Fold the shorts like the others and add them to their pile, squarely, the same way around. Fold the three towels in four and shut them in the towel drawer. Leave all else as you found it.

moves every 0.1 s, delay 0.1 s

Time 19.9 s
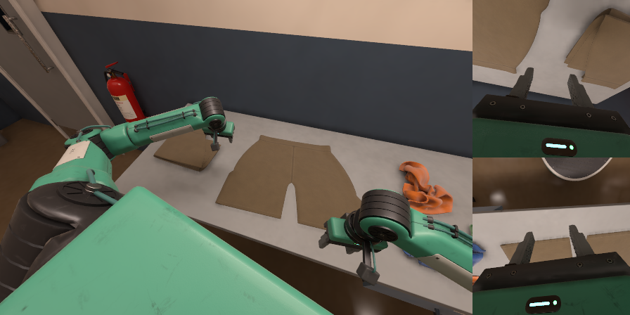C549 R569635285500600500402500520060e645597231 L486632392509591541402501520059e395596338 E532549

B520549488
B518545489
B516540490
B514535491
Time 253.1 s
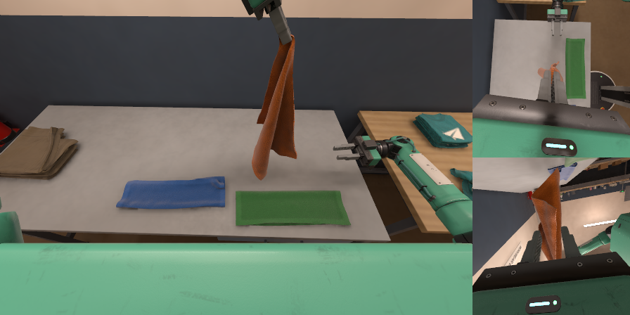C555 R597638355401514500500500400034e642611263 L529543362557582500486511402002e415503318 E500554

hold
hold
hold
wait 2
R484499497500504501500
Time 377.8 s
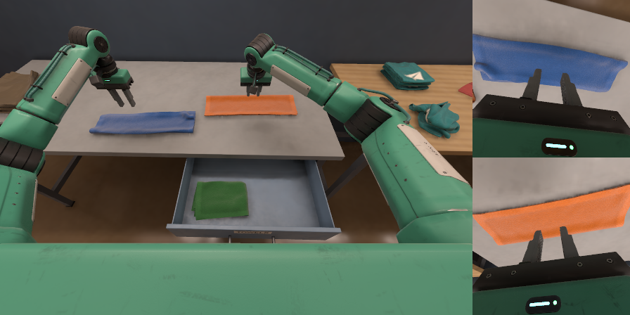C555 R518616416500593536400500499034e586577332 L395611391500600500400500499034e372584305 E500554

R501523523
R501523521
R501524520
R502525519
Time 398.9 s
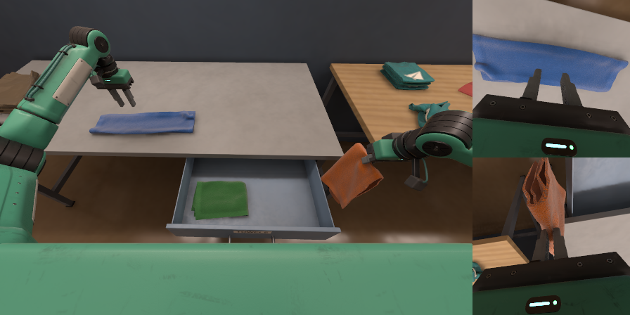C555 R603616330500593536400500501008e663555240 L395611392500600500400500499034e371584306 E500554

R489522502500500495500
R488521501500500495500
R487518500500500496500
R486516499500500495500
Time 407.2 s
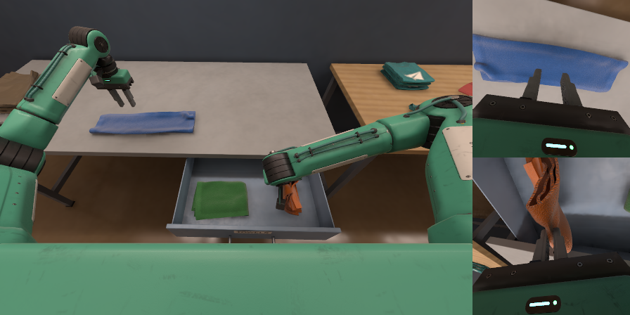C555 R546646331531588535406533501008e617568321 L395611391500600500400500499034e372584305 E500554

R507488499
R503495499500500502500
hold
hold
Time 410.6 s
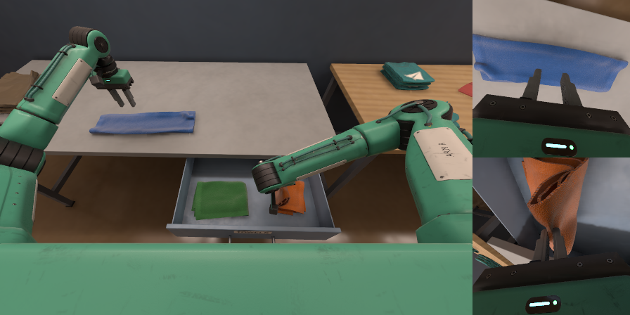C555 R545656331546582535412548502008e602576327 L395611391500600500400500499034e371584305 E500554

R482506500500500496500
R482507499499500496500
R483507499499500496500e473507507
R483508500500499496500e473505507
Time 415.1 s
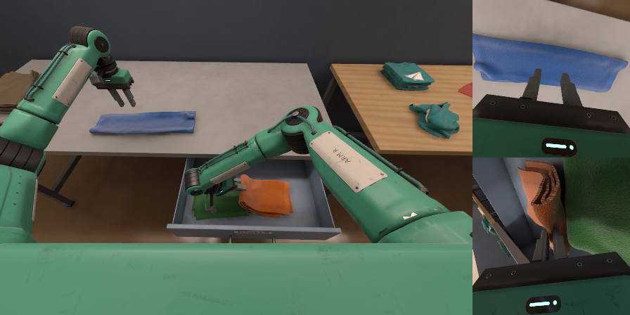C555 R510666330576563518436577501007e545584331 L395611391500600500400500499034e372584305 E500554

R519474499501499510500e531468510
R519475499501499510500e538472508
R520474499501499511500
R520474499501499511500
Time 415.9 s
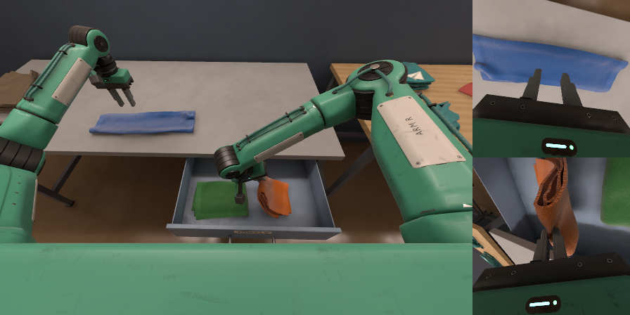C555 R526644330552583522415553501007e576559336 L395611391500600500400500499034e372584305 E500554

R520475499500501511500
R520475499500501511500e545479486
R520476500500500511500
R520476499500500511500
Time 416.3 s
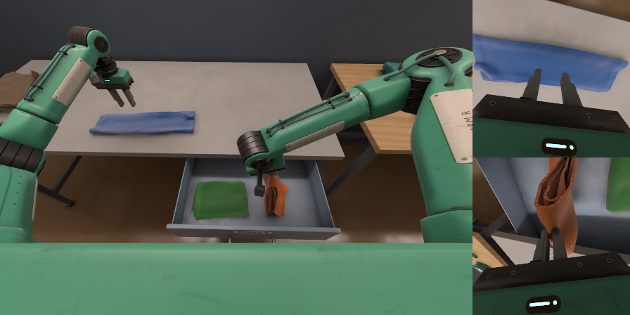C555 R534635330538590522408539501007e596551331 L395612391500600500400500499034e372584305 E500554

R520476499500500511500e550496475
R520475499501500510500
R521474499500500508500
R521472499500500507500
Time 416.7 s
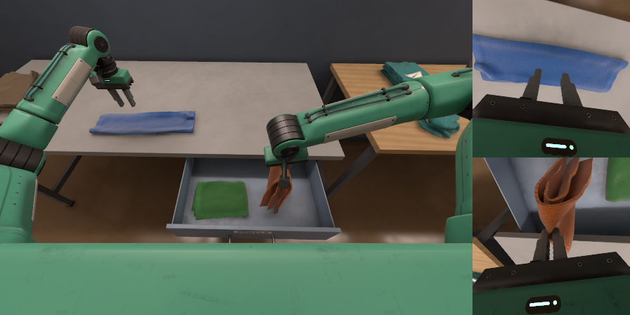C555 R542624330524595522403524501007e616546321 L395611391500600500400500499034e371584305 E500554

R520473498500501506500
R520473499500501506500
R520473499500500506500
R520473499500500506500
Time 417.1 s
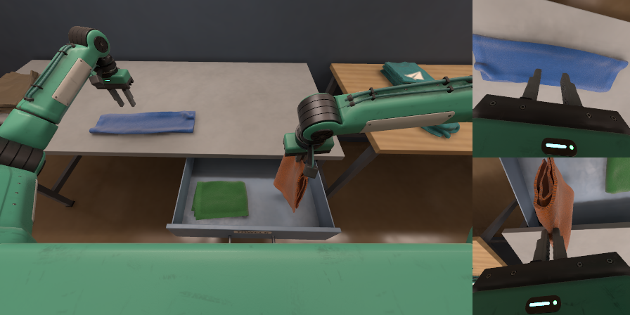C555 R551612330515596522401515502007e631542308 L395611391500600500400500499034e372584305 E500554

R521475498500500506500
R522477499500500506500
R524480499500500506500e526500463
R525483499500500505500e523501464
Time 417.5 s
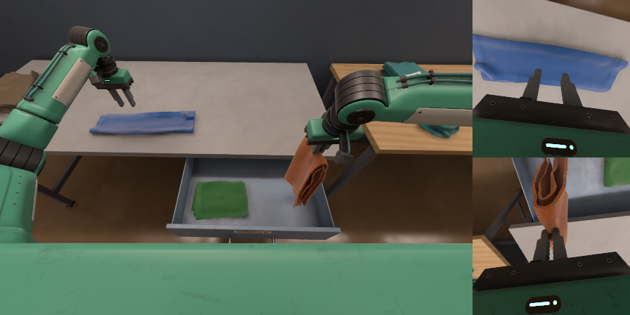C555 R560602330507597522400506501007e644541294 L395611391500600500400500499034e371584305 E500554

R527484499500500503500
R529485499500500502500
R531487499
R532488499500501501500
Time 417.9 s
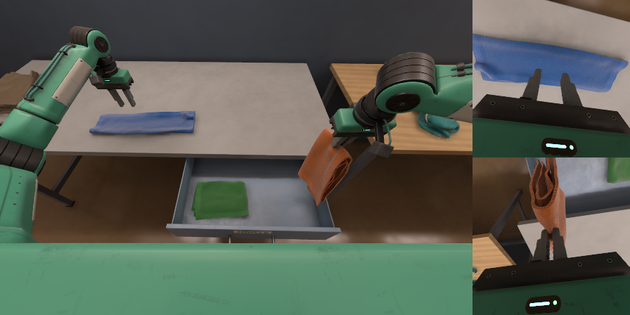C555 R572596330502597522400502501007e653542278 L395611392500600500400500499034e371584305 E500554

R532491499500501502500
R533494500
R535499500
R536503499
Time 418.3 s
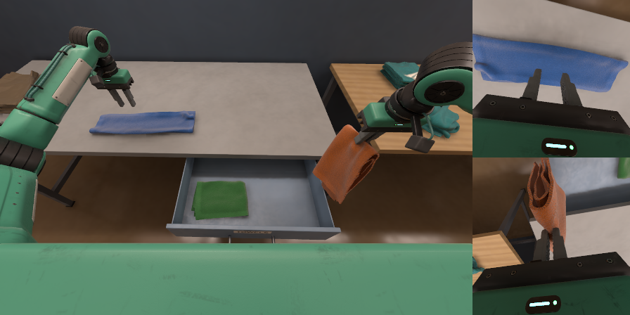C555 R586593330501598522400500502007e659547264 L395611392500600500400500499034e371584306 E500554

R535507499
R532510499
R522514499
R511517499
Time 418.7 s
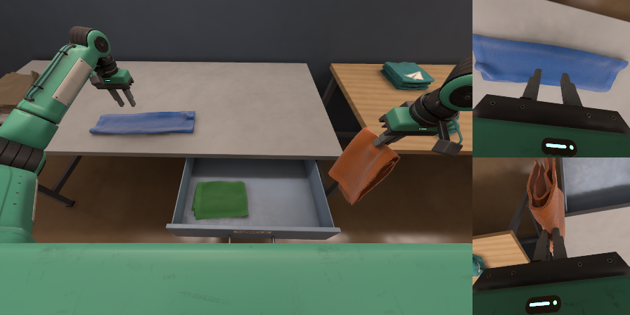C555 R601597330501598522400500502007e662553251 L395611392500600500400500499034e371584306 E500554

R504523499
R502529499
R501535498
R501535498
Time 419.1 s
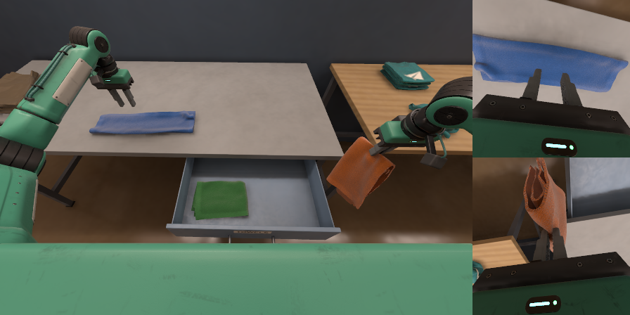C555 R603610330501598522400501502007e663555247 L395611392500600500400500499034e371584306 E500554

R500523498
hold
hold
R499498499501500501500
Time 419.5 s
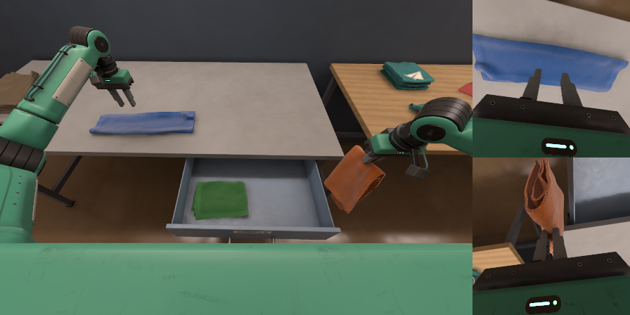C555 R603616330501598522400501502007e663556247 L395611392500600500400500499034e371584306 E500554

hold
R500499499
hold
hold
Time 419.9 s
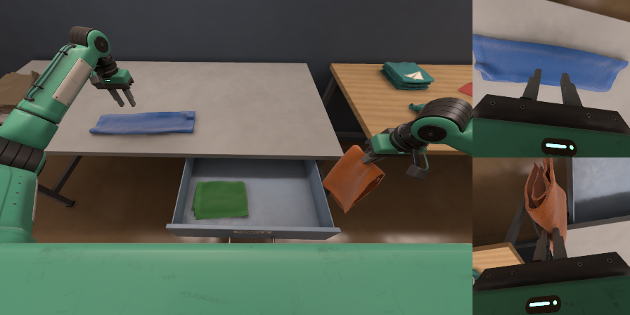C555 R603616330501597523400500502007e663556247 L395611392500600500400500499034e371584306 E500554

hold
hold
hold
hold
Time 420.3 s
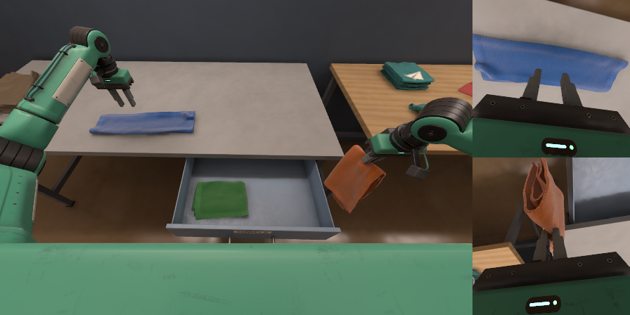C555 R603616330501597523400500502007e663556247 L395611392500600500400500499034e371584306 E500554

hold
R500499499500500501500
hold
hold
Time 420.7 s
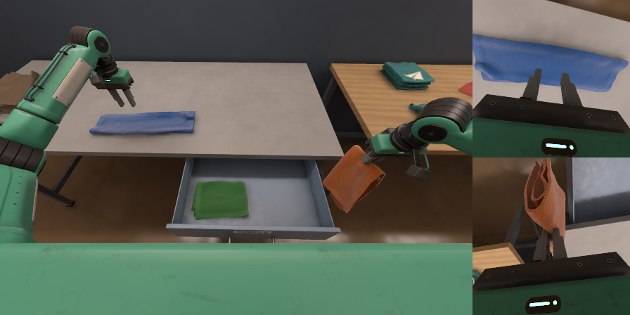C555 R603616330500597523400500502007e663556246 L395611392500600500400500499034e371584306 E500554

hold
hold
hold
hold
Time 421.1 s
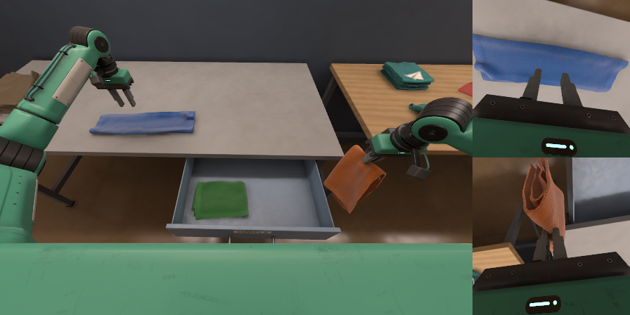C555 R603616330500597523400500502007e663556246 L395611392500600500400500499034e371584306 E500554

hold
hold
hold
hold
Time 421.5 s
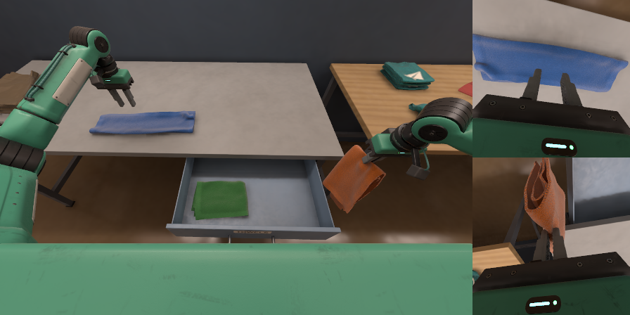C555 R603616330500597523400500502007e663556246 L395611392500600500400500499034e371584306 E500554

R495507499500500499500
R491515499500500498500
R489517499500500497500e497497519
R488516499500500498500e497495521 Le501498501
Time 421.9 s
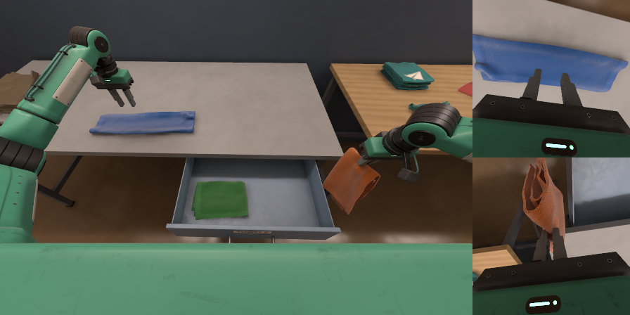C555 R601622330503597522400503502007e662556251 L395612392500600500400500499034e371584306 E500554

R487514499500500498500
R487513499500500497500
R486511499500499496500
R485510499500500496500
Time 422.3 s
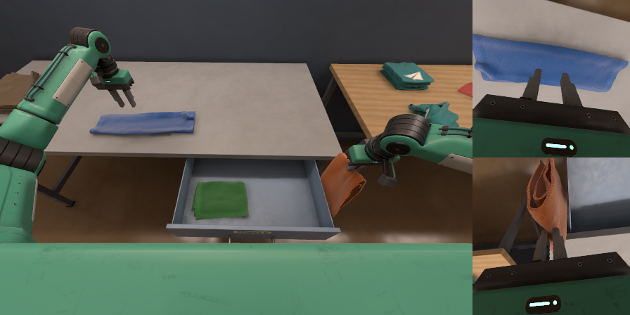C555 R596628330507597522400507502007e661555257 L395612392500600500400500499034e371584305 E500554

R484508499500500495500
R483508499500500494500
R482507499500500494500
R482506499500500494500
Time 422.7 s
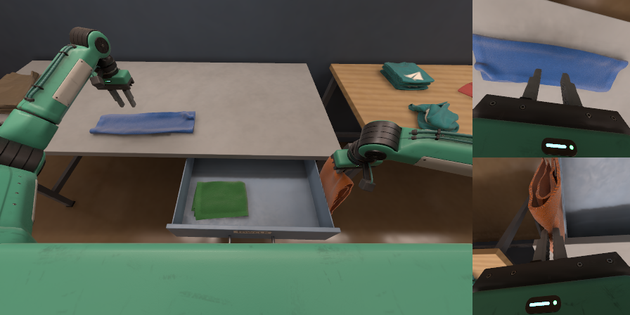C555 R589632330514596522401514502007e658555269 L395612392500600500400500499034e371584305 E500554

R482506499500500494500
R482506500500500494500e482498536 Le502500503
R482507499500500493500
R483506500500500492500
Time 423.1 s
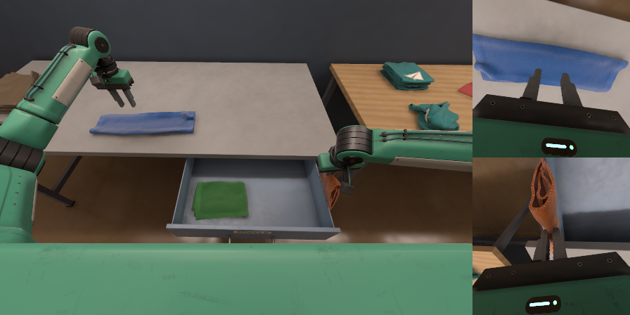C555 R581635330523595522403523502007e652555283 L395611392500600500400500499034e371584305 E500554

R483506499499499492500
R483506499500499491500
R483505499500500491500
R482505500500500491500
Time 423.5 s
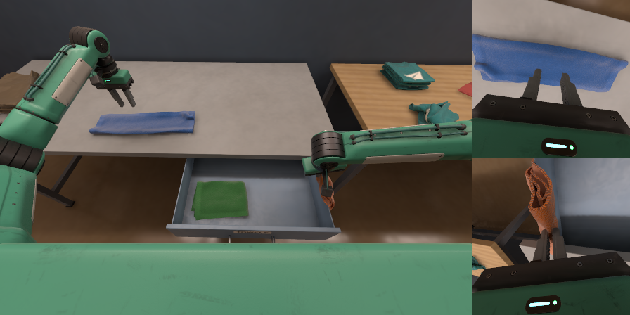C555 R573638330536591522407537501006e639557302 L395611391500600500400500499034e371584305 E500554

R483505499500500491500
R483505499500500491500e465503532
R483506499500500491500e464505530
R483506499500500491500
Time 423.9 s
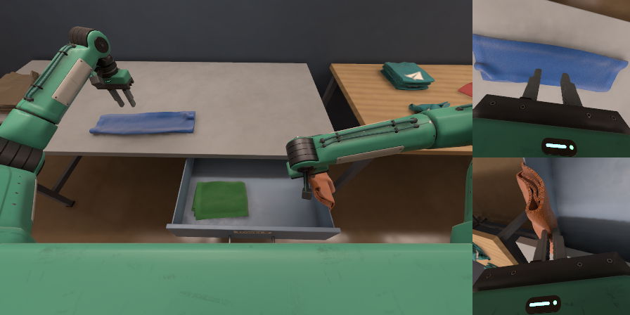C555 R566640331546586522412547501006e629558312 L395611391500600500400500499034e371584305 E500554

R483507499500500492500
R483506500500500493500
R483507499500500494500
R483507499500500494500
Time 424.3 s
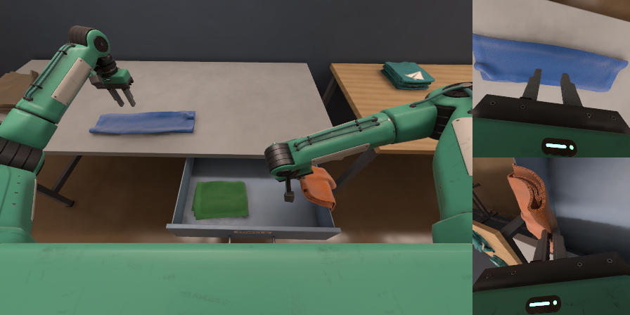C555 R559643330556580521418557501006e615562322 L395611391500600500400500499034e371584305 E500554

R483507499500500494500e467500517
R483507499500500494500e464495517
R483507500500500494500e465497515
R485508499499500495500e467499512
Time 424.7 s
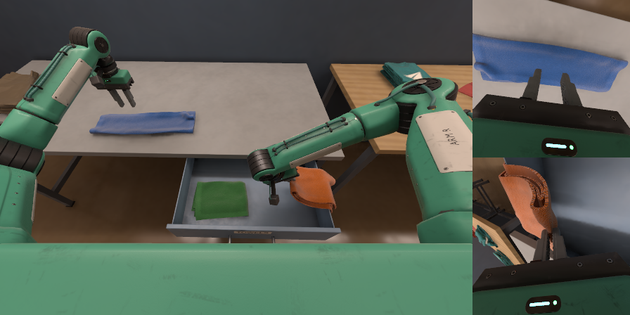C555 R551647330562575521423564501006e601564329 L395612391500600500400500499034e371584305 E500554

R491504499500500497500
hold
hold
hold
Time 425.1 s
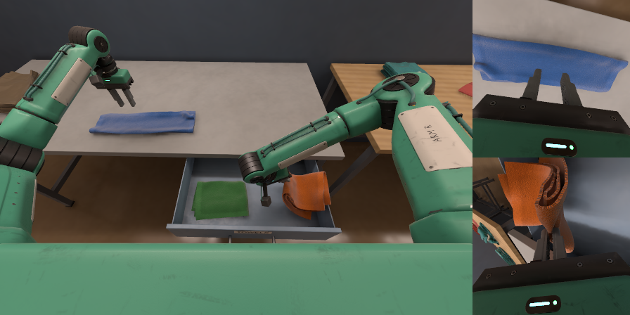C555 R548648330565573521425566501006e592563332 L395611391500600500400500499034e371584305 E500554

hold
hold
hold
R501499499500500499500
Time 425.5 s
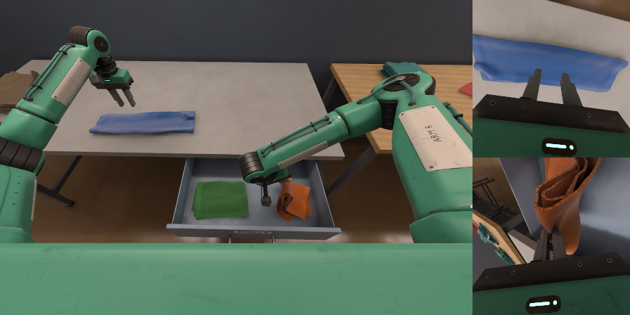C555 R548648330565573521425566501006e592563332 L395611391500600500400500499034e372584305 E500554

hold
hold
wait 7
R495504499500500499500
R489508499500500498500
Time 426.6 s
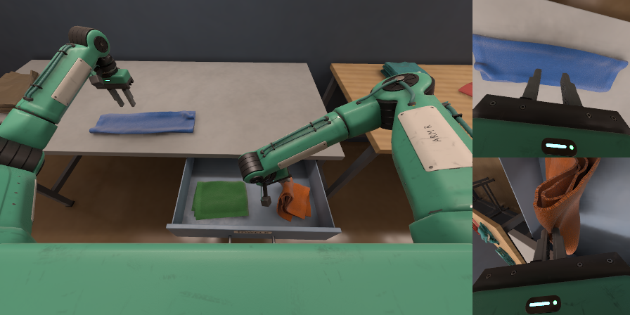C555 R548648330565573521426567501006e592563332 L395611391500600500400500499034e371584305 E500554

R486510499500500497500
R486509498
R486509498500500498500e479509503
R486509498500500498500e474503504
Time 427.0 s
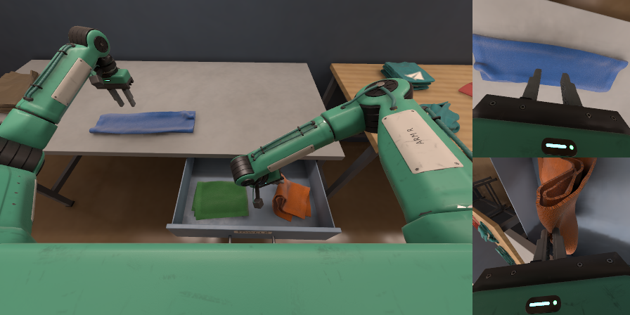C555 R543652330568571521428569501006e585568334 L395611391500600500400500499034e372584305 E500554

R486509498500499497500e470498505
R486509499e473499504
R486509499500500498500
R486509498500500498500
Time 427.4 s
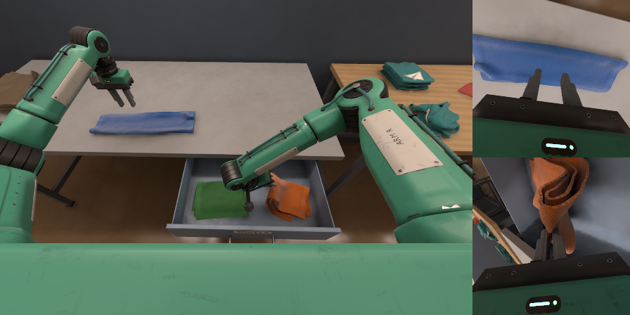C555 R536657330570568521430571501006e573568335 L395611391500600500400500499034e372584305 E500554

R486509497500500498500
R486508498501500498500
R486508498500500498500
R486509498500500498500
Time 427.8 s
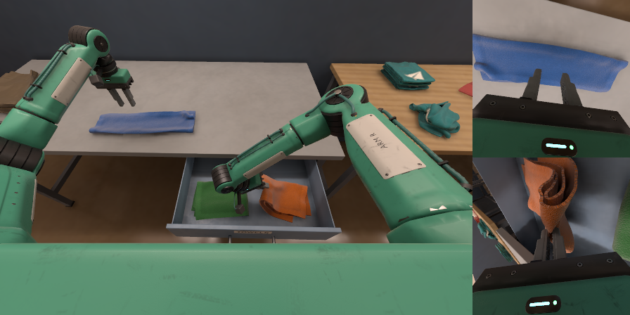C555 R530661329572566521432573501006e565573335 L395611391500600500400500499034e372584305 E500554

R485509498500500498500
R485508497500500498500
R485507498500500497500
R485507497
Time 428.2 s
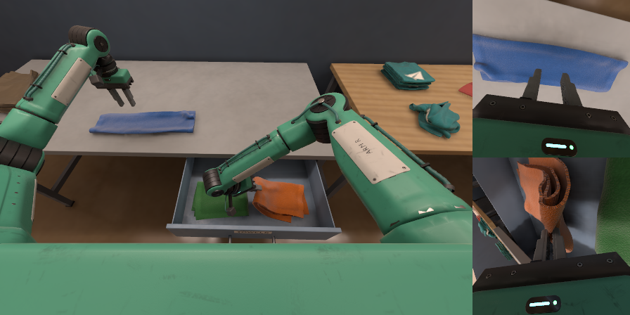C555 R523665329574564521434575501006e558578334 L395611391500600500400500499034e372584305 E500554

R485506497501500498500e480506496
R485505498500500497500
R485505498500499497500
R485505497500499497500
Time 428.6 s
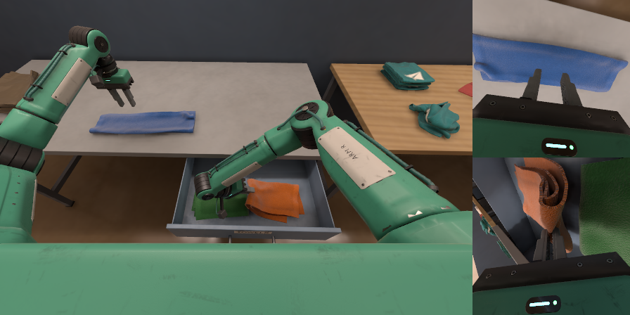C555 R516668328576561521437578501006e549582332 L395611391500600500400500499034e372584305 E500554

R484504498500500497500
R484504498500500497500
R483503498500500497500
R485503497500500497500
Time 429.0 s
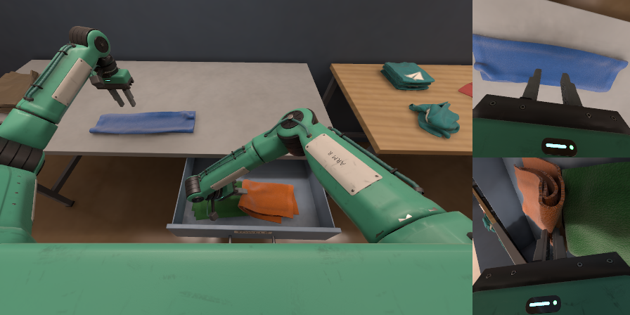C555 R509671328579558521441581501006e539586329 L395611391500600500400500499034e372584305 E500554

R491501497501500498500
hold
R501499500
hold
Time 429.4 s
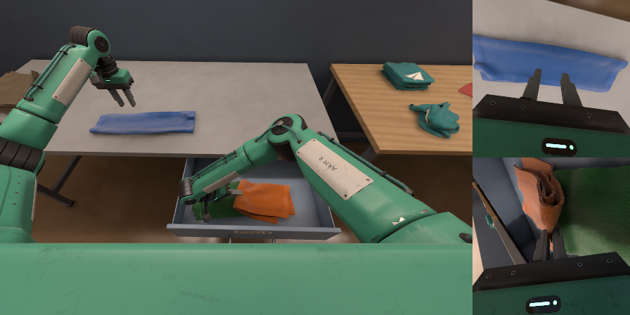C555 R505671327580556521443582501006e536588327 L395611391500600500400500499034e372584305 E500554

hold
R500499499
R500499499500500500522
hold
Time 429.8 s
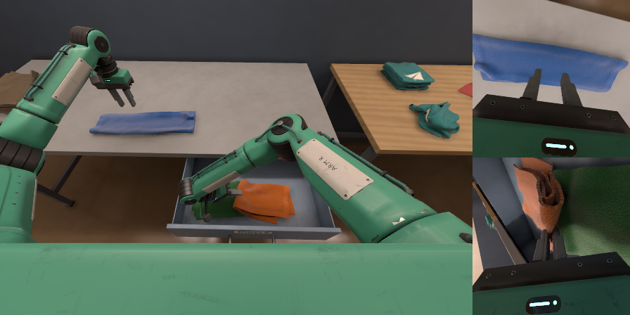C555 R505671327580556521443582501009e536588327 L395611391500600500400500499034e372584305 E500554

hold
hold
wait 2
R489493497
R478486495e483494496
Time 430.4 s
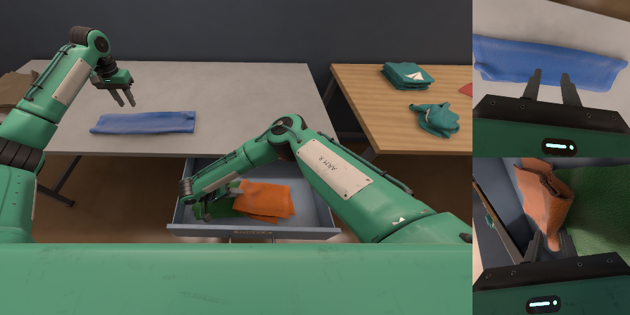C555 R505671327580556521443582501028e536588327 L395611391500600500400500499034e372584305 E500554

R481479494500500504500e491488501
R492475495500500509500e509481509
R499472496500500512500e518473513
R501472496500500512500e517465513
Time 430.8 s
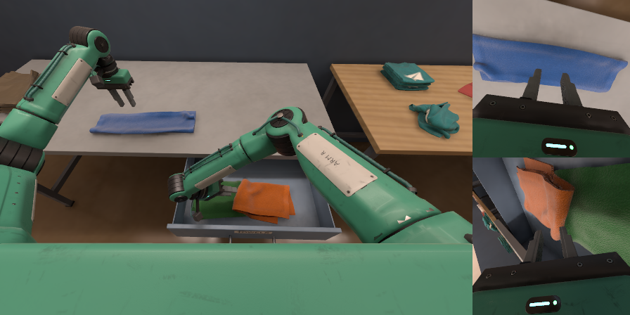C555 R498662325575563521436577501028e535583328 L395611391500600500400500499034e372584305 E500554

R504476497499501513500e521468512
R509481497497502514500e530475511
R517483498497503514500e538470511
R524485498497502514500e543470509
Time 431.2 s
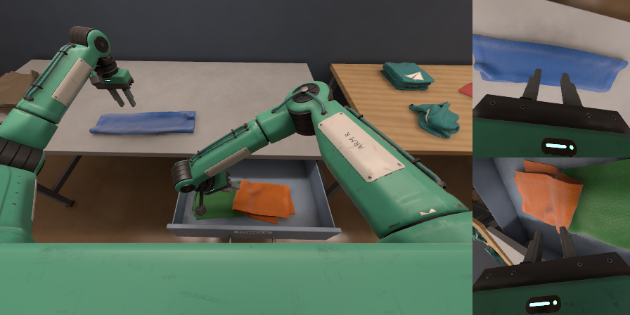C555 R500653324561577518422562500028e545570334 L395611391500600500400500499034e372584305 E500554

R530486498497502515500e554478506
R533488498497503515500e561486502
R534491498497503514500e565496497
R534494498497502514500e568502492 Le503501503
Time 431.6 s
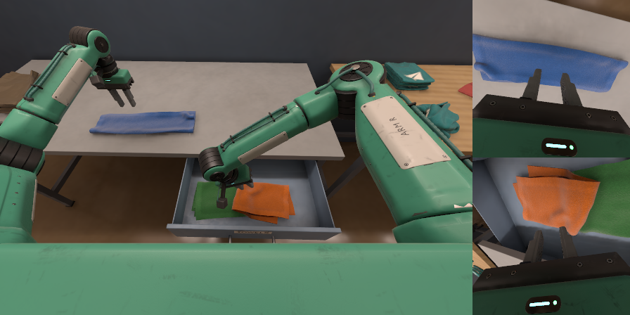C555 R512648323543589513410544501028e567560336 L395612391500600500400500499034e372584305 E500554

R532498498496501514500
R530500498496501513500
R528500498497501512500
R528501497497501511500
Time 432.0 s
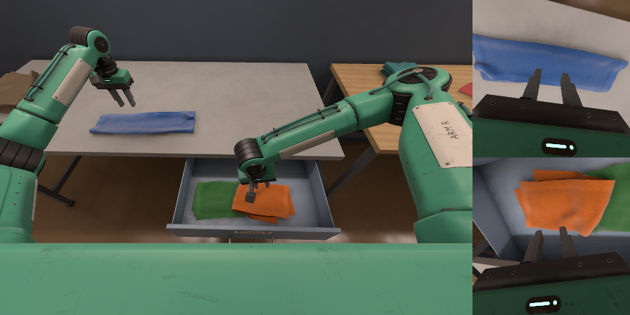C555 R525646323525597508403525501028e594560331 L395611391500600500400500499034e372584305 E500554

R529502497496501511500
R529503498496501511500
R530504498496501511500e550500468
R528504497497501511500e544500467
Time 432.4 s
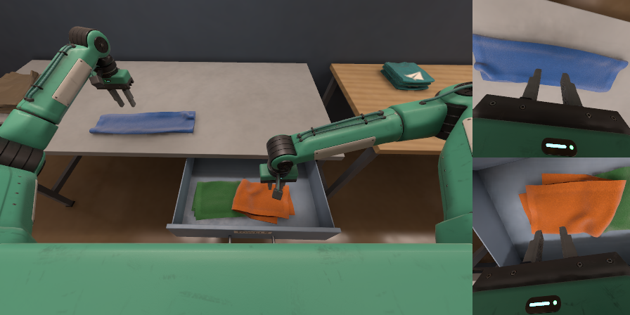C555 R539648322506600502400506501028e622560317 L395611391500600500400500499034e371584305 E500554

R517503498498500507500
R506501499
hold
hold
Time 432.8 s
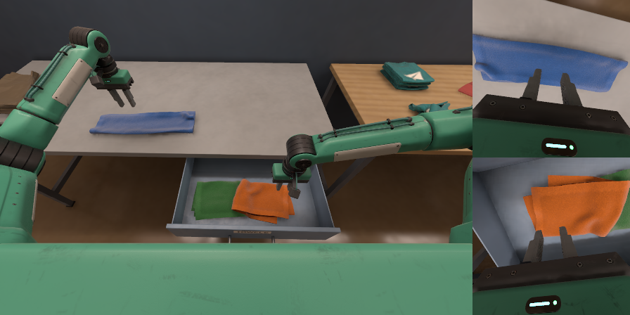C555 R543649322500600500400500501028e629561312 L395611392500600500400500499034e371584305 E500554

R502513500500501505522
R504526501501501511500
R505532502501501514500
R504532502501500515500
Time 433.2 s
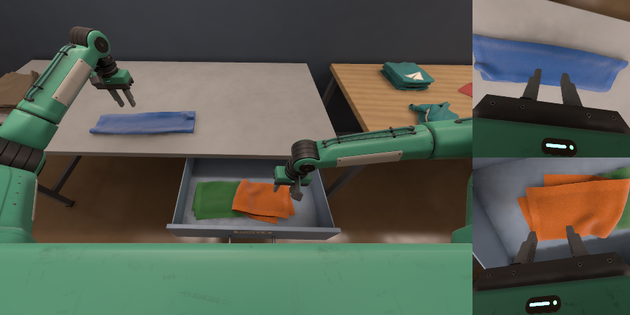C555 R544656323490600500401490502050e633565308 L395611391500600500400500499034e372584305 E500554

R503531503500500515500e514517481
R503528502501500513500e511514484
R502517501501501508500
R501506500
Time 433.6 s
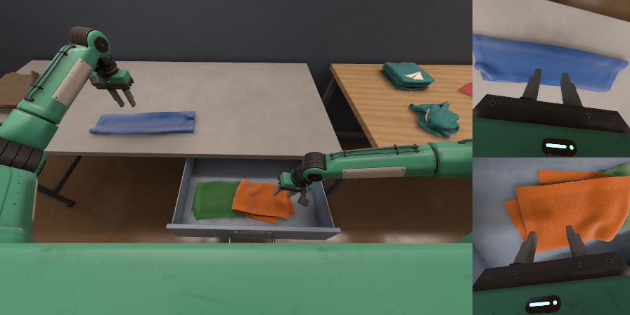C555 R545669324470595501405470502050e640573299 L395611391500600500400500499034e371584305 E500554

R500500500500500501500
hold
hold
hold
R500501499
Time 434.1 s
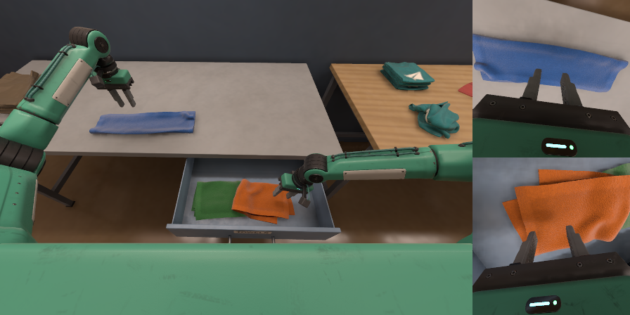C555 R546670324469595501405469503050e640573299 L395611391500600500400500499034e371584305 E500554

R500504499
R500505499500500501500
R500505499
R500505499
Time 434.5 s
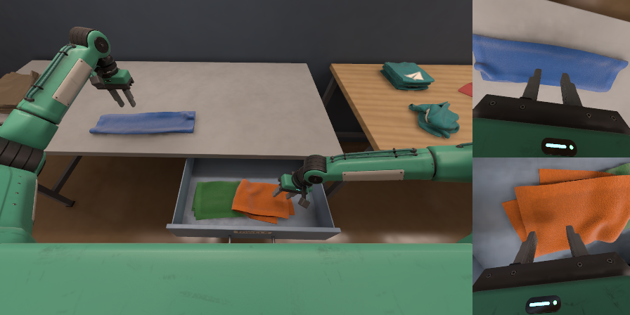C555 R546671324469595501405469503050e640574298 L395612391500600500400500499034e371584305 E500554

R500505499
R500505499500500501500
R500505499
R500505500
